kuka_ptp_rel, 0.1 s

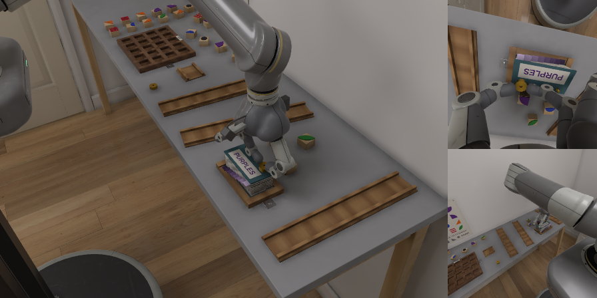R joints -21 73 -64 98 55 74 166, 587 -215 69, 0 0 -100, -25 97 0, 18, tips 0 -24 158, 30 127 155, 0 17 161, -30 126 155. Torso joints 886. Camera 297 -844 723, 23 72 -66, 93 -36 -7

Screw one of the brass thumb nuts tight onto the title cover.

PTP_REL {A1 0.98, A2 -1.64, A3 1.89, A4 0.04, A5 -1.14, A6 -2.17, A7 -9.61}
GRIP(30.3)
SET_index({index_x 0.0, index_y -1.1, index_z 0.5})
SET_middle({middle_x 0.0, middle_y 2.2, middle_z 0.0})
